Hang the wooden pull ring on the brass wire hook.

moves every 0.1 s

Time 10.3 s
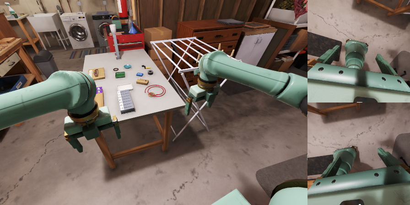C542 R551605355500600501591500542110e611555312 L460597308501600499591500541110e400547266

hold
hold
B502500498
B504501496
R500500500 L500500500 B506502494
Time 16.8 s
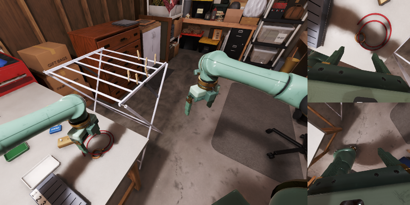C542 R551605355500600501591500541110e611555312 L435632329500600499516501599079e403563265

L485537513502463501500
L489534509502465501495
L493529505502472501500
L496525503501480500500
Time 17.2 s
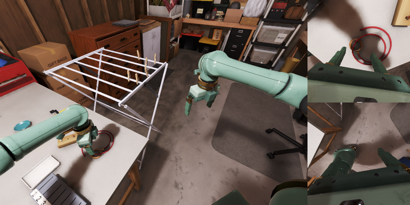C542 R551605355500600501591500541110e611555312 L430646332500600499470501595074e409570266

L499514501501489500500
hold
hold
hold
hold
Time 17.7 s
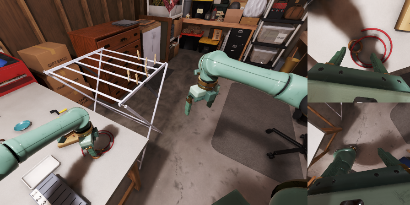C542 R551605355499600501591500541110e611555312 L430648333500600500464500593074e410572266

L502509494
L504518489
L503522491
L501521496
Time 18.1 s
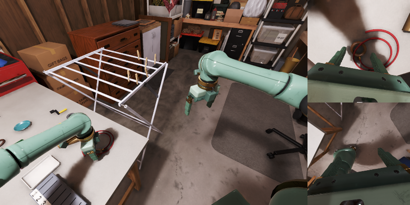C542 R551605355500600500591500541110e611555312 L431655330500600500464500593074e410575265

L501518498
L501513499
L500507499
hold
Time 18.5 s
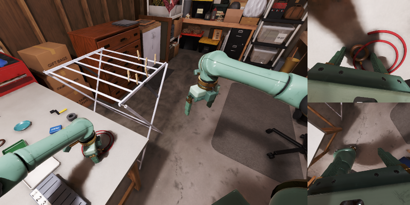C542 R551605355499600501591500542110e611555313 L431660330500600500464500593074e413578265

hold
L500503500500500500460
L500503500500500500460
L499503499500500501460
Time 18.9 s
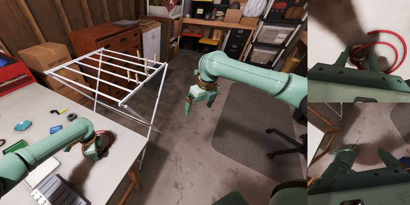C542 R551605355499600501591500541110e611555313 L431660330501600500464500593054e413578265

L499503499500500501490
L499503499500500500490
L499503499500500500490
hold
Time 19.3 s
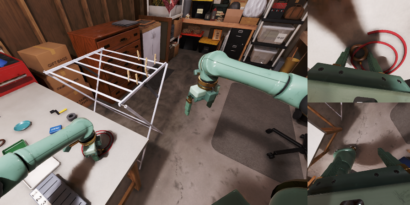C542 R551605355499600501591500541110e611555313 L432660330501600500464500593054e413578265

hold
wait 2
L499491500
L499479500
L499464501
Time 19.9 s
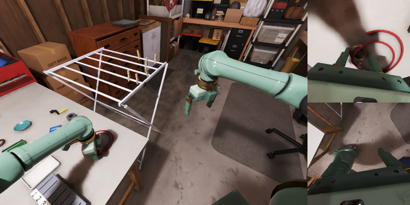C542 R551605354500600500591500541110e611555312 L431656329500600500464500593053e411576264

L500456500501502500500
L498450500505508501500
L497447501508513502500
L497446501510515503500
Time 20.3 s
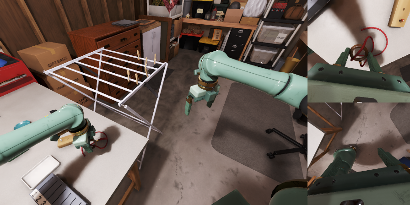C542 R551605355499600500591500541110e611555312 L431635330498600508474492596053e400566261

L497445501510516503500
L496445501510517504500
L494445501510517505500
L494444501511517506500
